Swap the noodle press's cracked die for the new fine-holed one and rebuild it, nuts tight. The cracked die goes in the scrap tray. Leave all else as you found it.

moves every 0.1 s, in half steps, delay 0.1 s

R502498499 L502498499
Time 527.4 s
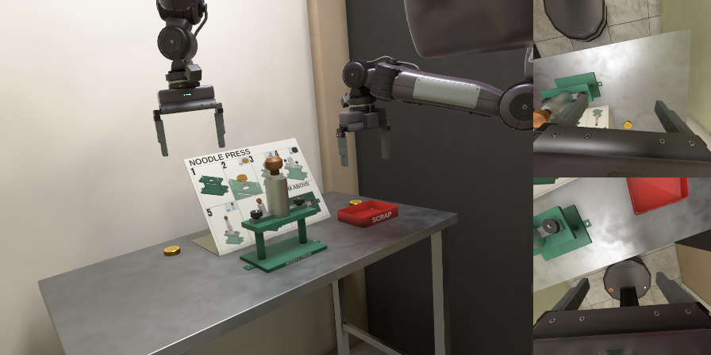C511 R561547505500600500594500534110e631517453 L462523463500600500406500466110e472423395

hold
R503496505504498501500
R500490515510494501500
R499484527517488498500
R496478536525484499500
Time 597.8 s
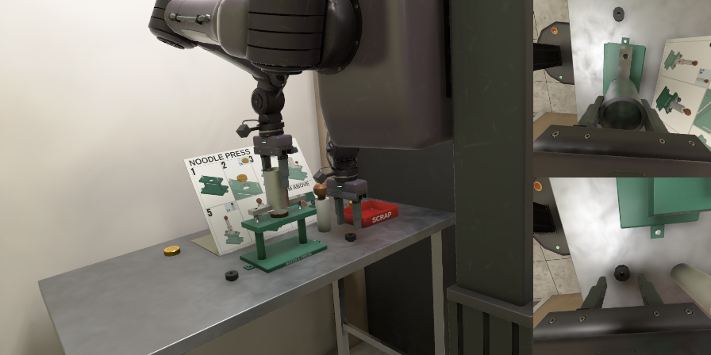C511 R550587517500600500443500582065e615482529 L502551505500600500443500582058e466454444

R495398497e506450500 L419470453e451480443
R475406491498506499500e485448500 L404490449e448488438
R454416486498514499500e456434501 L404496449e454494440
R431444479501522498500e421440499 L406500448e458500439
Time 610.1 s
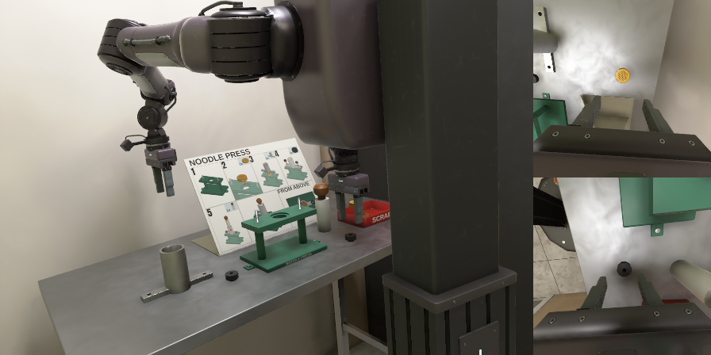C511 R551588516500600500443500582051e612480534 L424558531500600500443500582068e437467460

hold
hold
hold
hold
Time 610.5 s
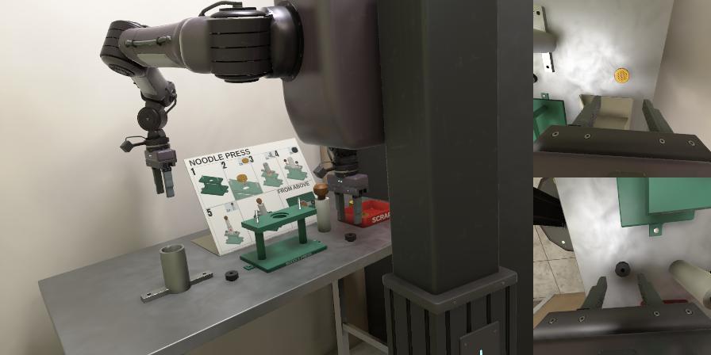C511 R550589517500600500443500582051e611480534 L423560532500600500443500582068e437467461

hold
hold
L502524499
L501554498
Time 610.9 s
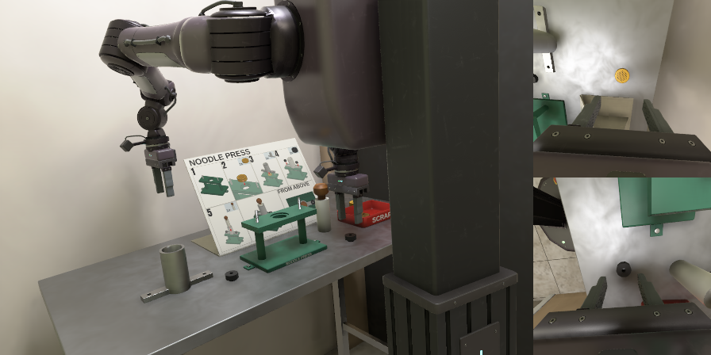C511 R551589517500600500443500582051e611480534 L424561532500600500443500582068e437468461

L501576498
L501588498
L501586496
L501572496
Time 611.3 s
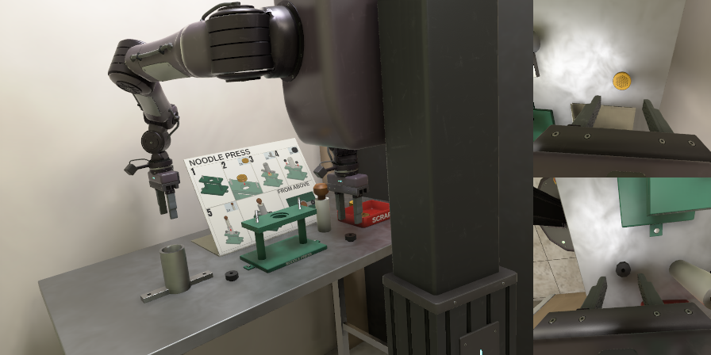C511 R550589517500600500443500582051e611480534 L423580532500600500443500582068e439479465

L501554498
L502536499
L503516497
hold
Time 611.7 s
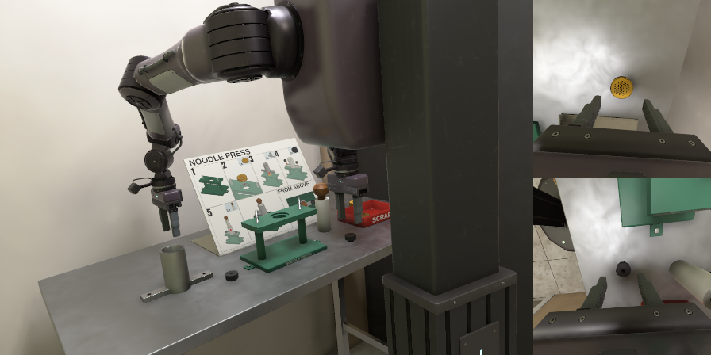C511 R550589517500600500443500582051e611480534 L423589532500600500443500582068e441485467

hold
hold
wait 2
L496516493
L493534488
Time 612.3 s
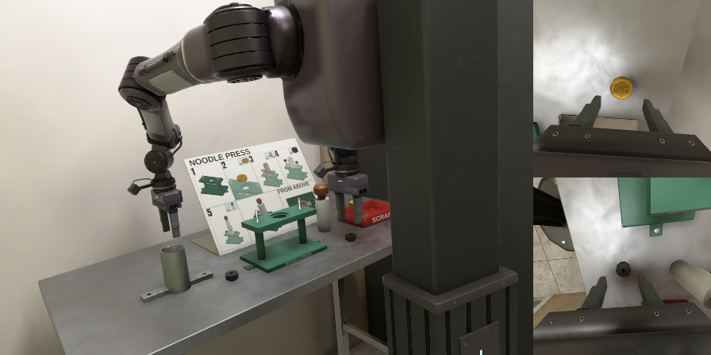C511 R550589517500600500443500582051e611480534 L423589532500600500443500582068e442486467

L497542489
L500540494
L501534496
L502524499
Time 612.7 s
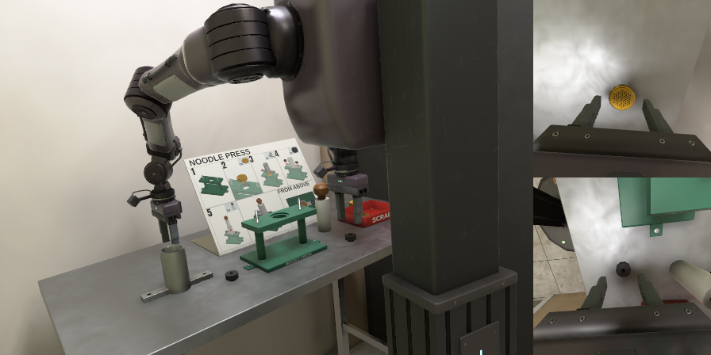C511 R550589517500600500443500582051e611480534 L422599530500600500443500582068e445492468

L503510497
L502502494
hold
hold
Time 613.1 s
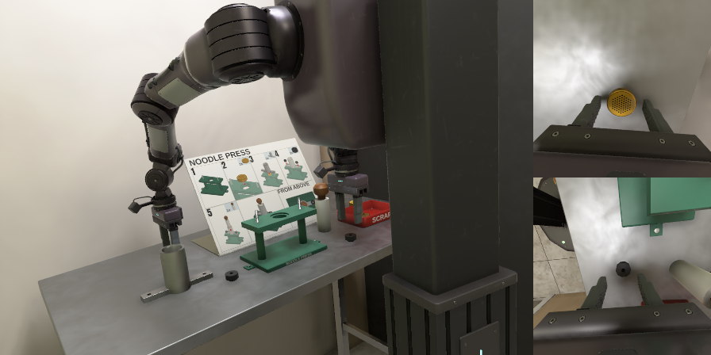C511 R550589517500600500443500582051e611480534 L422602530500600500443500582068e446494469

hold
hold
L503496497
L505496497
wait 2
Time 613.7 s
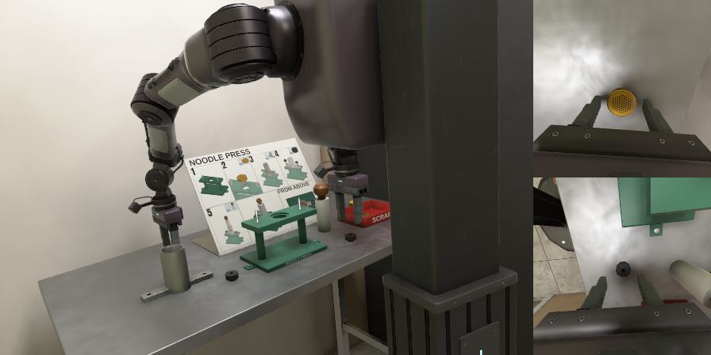C511 R550589517500600500443500582051e611480534 L422601531500600500443500582068e446493469

hold
L501498496500500500462
hold
hold
L503496495
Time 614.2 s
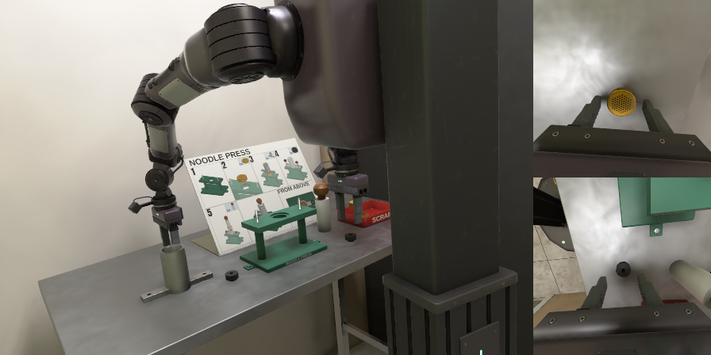C511 R550589517500600500443500582051e611480534 L422601531500600500443500582068e446494469

hold
hold
hold
hold
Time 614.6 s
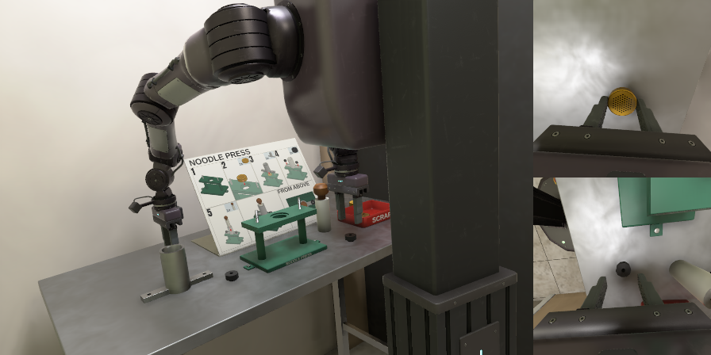C511 R550589517500600500443500582051e611480534 L422601530500600500443500582046e445493469

R501472498 L501468496
R506446502 L503436497e481454495
R531446517 L501408496
R555460534 L503392495
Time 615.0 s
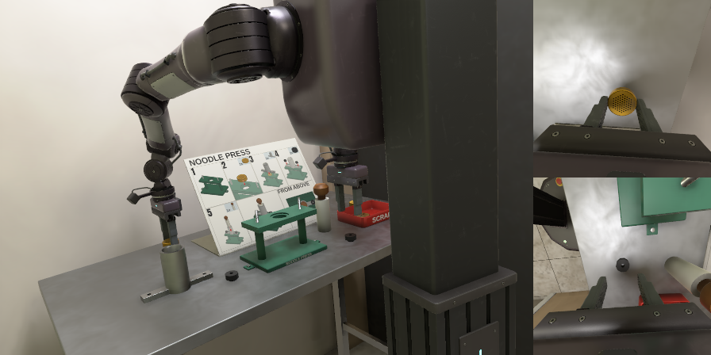C511 R553580519500600500443500582051e617475533 L422590530500600500443500582046e440484466

R574484547 L505386497
R579506552 L505388497
R570530548e549504478 L505390495
R554544537e533518484 L509394490500498500500
